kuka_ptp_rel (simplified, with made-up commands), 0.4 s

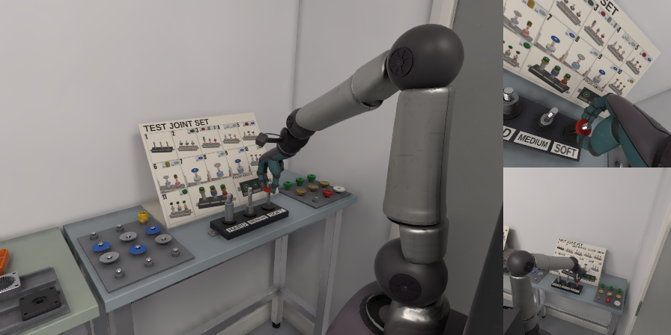R joints -8 6 -34 110 13 28 -13, 492 -163 76, 0 0 -100, 94 -34 0, 27, tips 15 26 124, 23 68 126, 6 67 125, -10 43 56, -22 41 51. Torso joints 486. Base. Camera -28 547 428, 61 -73 -32, -76 -64 3

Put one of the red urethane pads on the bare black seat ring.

PTP_REL {A1 3.75, A2 3.40, A3 3.32, A4 3.10, A5 7.48, A6 -5.74, A7 -7.02}
GRIP(11.9)
